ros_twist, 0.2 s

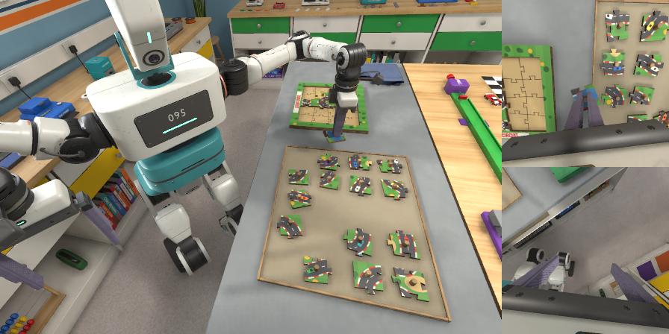R 341 -319 195, 0 0 -100, 0 -100 0, 128. L 314 468 73, 1 0 -100, 77 -64 0, 10. Base. Camera 726 -144 628, -60 36 -71, 58 81 -8

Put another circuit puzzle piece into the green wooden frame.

right_twist: {linear: {x: 0.000, y: 0.000, z: 0.000}, angular: {x: 0.00, y: 0.00, z: 0.00}}
right_gripper: {position: 0.128}
left_twist: {linear: {x: -0.121, y: 0.243, z: -0.001}, angular: {x: -0.03, y: -0.02, z: 1.10}}
left_gripper: {position: 0.000}
cmd_vel: {linear: {x: 0.000, y: 0.000}, angular: {z: 0.00}}
